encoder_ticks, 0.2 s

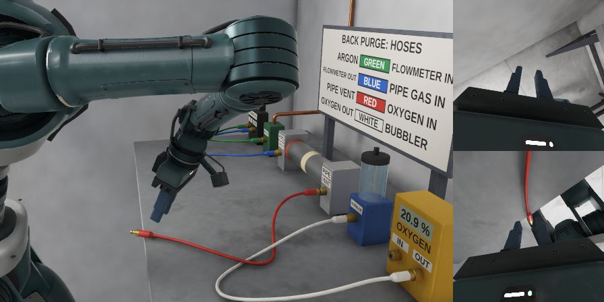R joints 96 29 -119 119 -74 52 -64, 279 -43 913, -33 25 -91, -62 -78 1, 29. L joints 62 147 -103 95 -52 39 -30, 5 714 1006, 32 27 -91, 65 -76 0, 28. Torso joints 438. Base. Camera 106 -811 1288, 36 88 -31, 93 -38 0
3141,2380,694,3401,1209,2639,1316,29,2748,3725,881,3124,1460,2496,1705,28,438,0,0,2048

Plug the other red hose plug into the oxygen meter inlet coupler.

3132,2370,687,3398,1194,2633,1317,29,2748,3725,881,3124,1460,2496,1705,28,438,0,0,2048
